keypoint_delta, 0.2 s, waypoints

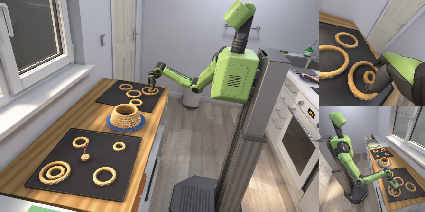R -10 710 1537, 0 100 0, -39 0 92, 39, tips 15 20 124, 15 103 124, 6 44 74, -10 40 66. Base. Camera 758, 4 49 87, 100 -7 0

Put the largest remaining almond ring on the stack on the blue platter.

R499509499501500500500500500t500500500i500500500m500500499r500500500 B500500500
